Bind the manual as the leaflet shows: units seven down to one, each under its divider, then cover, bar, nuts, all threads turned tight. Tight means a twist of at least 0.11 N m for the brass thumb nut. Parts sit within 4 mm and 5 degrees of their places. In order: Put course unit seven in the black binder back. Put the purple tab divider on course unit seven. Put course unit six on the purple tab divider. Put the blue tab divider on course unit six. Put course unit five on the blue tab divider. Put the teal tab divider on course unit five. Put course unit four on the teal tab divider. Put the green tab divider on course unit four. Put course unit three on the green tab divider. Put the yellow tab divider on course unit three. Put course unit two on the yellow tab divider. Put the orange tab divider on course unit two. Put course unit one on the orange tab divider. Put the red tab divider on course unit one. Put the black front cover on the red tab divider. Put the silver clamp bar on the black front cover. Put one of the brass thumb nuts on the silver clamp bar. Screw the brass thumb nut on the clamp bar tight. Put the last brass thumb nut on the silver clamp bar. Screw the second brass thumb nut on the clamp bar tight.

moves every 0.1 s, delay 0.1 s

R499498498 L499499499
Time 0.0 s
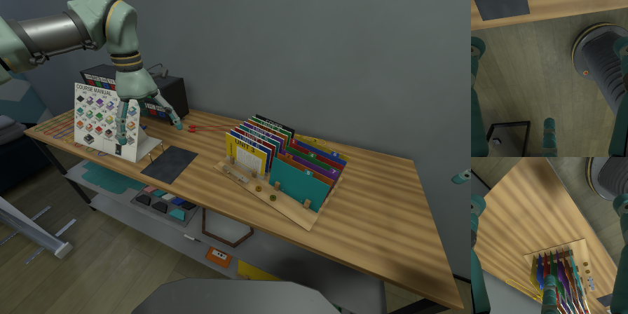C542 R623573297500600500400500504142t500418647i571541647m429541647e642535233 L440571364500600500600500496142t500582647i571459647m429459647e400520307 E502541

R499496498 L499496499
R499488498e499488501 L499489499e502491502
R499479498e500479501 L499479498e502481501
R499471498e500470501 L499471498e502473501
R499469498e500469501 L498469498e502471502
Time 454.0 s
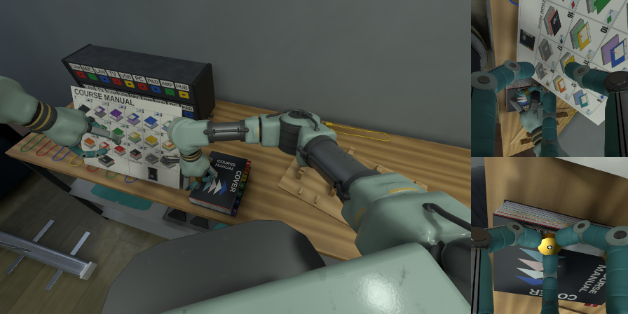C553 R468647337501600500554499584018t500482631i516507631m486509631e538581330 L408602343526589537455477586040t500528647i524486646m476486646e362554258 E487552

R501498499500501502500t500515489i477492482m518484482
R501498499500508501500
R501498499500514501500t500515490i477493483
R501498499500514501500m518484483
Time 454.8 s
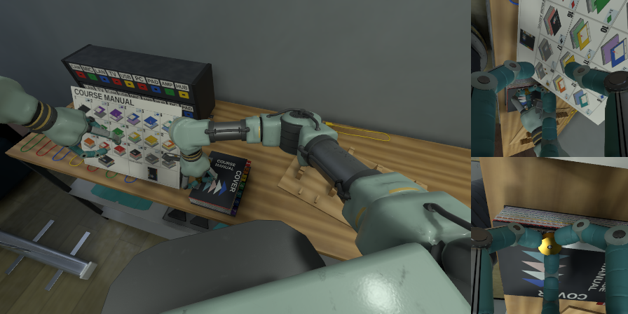C553 R468647337500600500564500577018t500483631i516505631m487511631e538581331 L408602343526589537455477586040t500528647i524486646m476486646e361554258 E487552

Rt500512492i478498486m513482486
Rt500506496i489497494m508492494
Rt500501500i499500500m501500500
Rt500498500i501501500m499501500
Rt500497500i502502500m498501500
R501499499t500496500i503502500m497501500
Rt500492500i507505500m492503500
Rt500493501i506507501m492503501
Rm493502501
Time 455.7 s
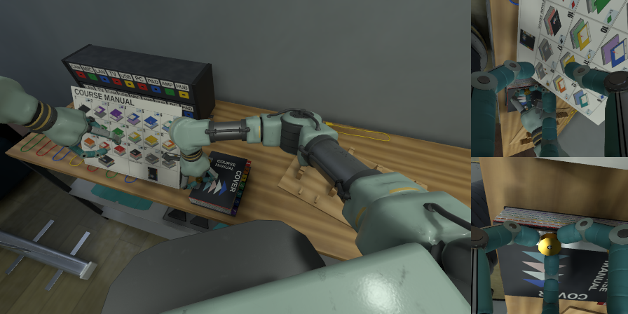C553 R468646337499600500565500576025t500479631i519507632m484512632e538581331 L408602343526589537455477586040t500528647i524486646m476486646e362554258 E487552

Rt500498501m496500501
hold
Rt500499500i500501500
hold
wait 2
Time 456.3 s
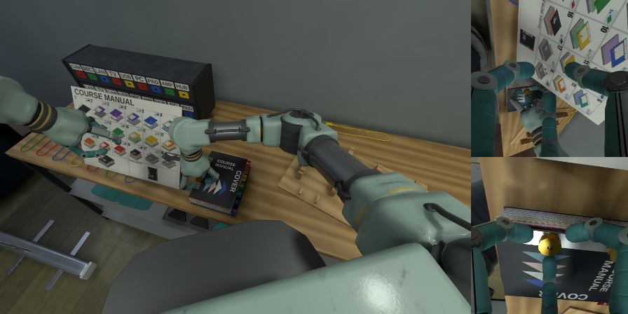C553 R468647337499600500565501576039t500472632i524514633m476514633e538581331 L408602343526589537455477586040t500528647i524486646m476486646e362554258 E487552

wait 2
R501496499
R501492499
R501485499
R502478499
R502468499
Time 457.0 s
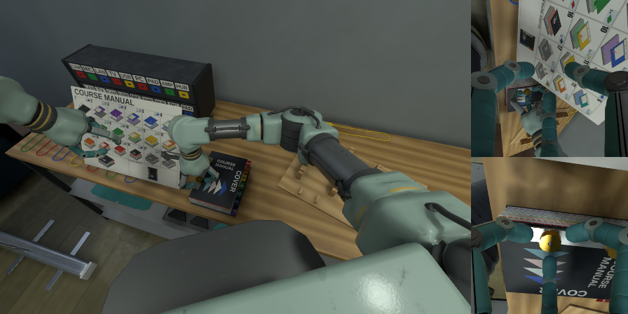C553 R468644337499600500565501576039t500472632i524514633m476514633e538580331 L408602343526589537455477586040t500528647i524486646m476486646e362554258 E487552

R502458499
R501448499
R501442499e498459509
R501445499e497462507
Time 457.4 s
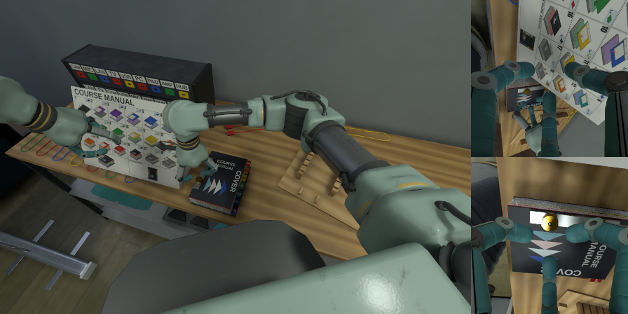C553 R468631337499600500565500576039t500472632i524514633m476514633e539571334 L408602343526589537455477586040t500528647i524486646m476486646e362554258 E487552

R501454499e497466505
R501468499e497474503
Re499481502
hold
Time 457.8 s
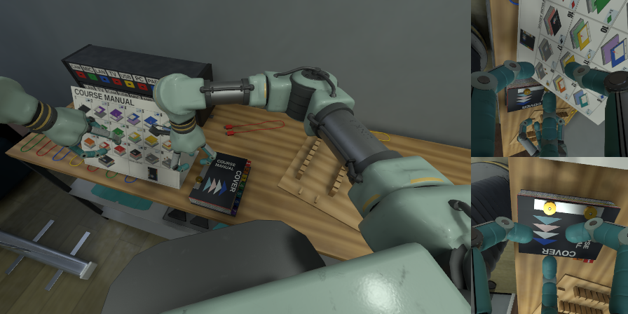C553 R468618337499600500565500576039t500472632i524514633m476514633e539559336 L408602343526589537455477586040t500528647i524486646m476486646e362554258 E487552

hold
R502498499
hold
hold
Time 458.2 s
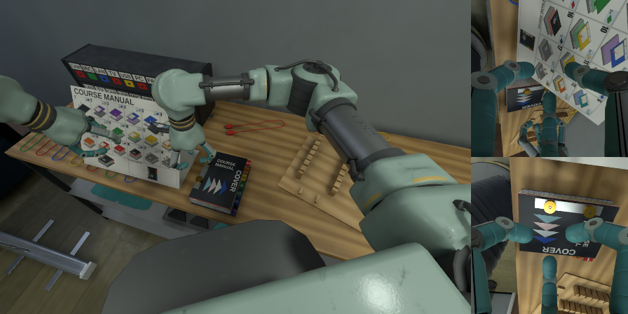C553 R468616337499600500565501576039t500472632i524514633m476514633e539556336 L408601343526589537455477586040t500528647i524486646m476486646e362554258 E487552

hold
hold
hold
hold
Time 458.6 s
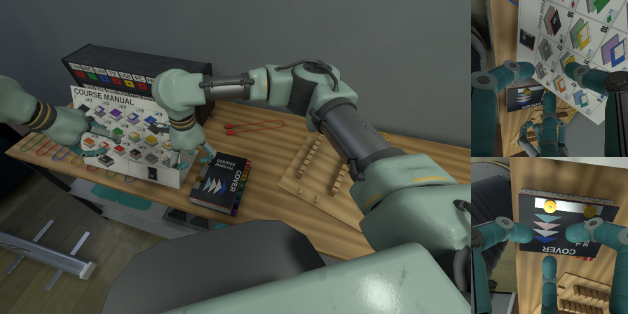C553 R468616337499600500565501576039t500472632i524514633m476514633e539556336 L408601343526589537455477586040t500528647i524486646m476486646e362554258 E487552

hold
hold
hold
hold
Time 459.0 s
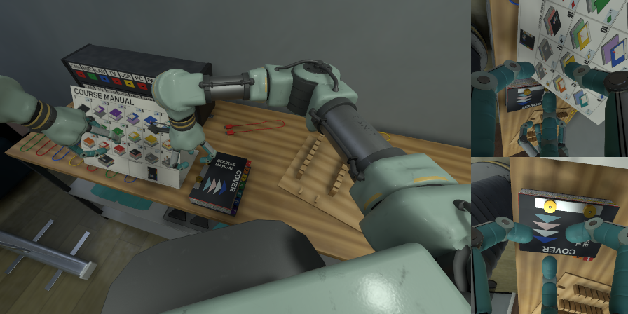C553 R468616337499600500565501576039t500472632i524514633m476514633e539556336 L408601343526589537455477586040t500528647i524486646m476486646e362554258 E487552

done
